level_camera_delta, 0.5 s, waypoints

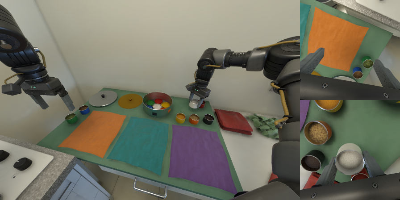R 293 412 512, 0 100 1, -52 0 85, 56. L -381 272 312, 0 100 0, -100 0 9, 110. Base. Head -14 37. Camera 1333, 0 61 80, 100 0 0

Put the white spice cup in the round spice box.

R456454508499499500497 L499500500 B500500500
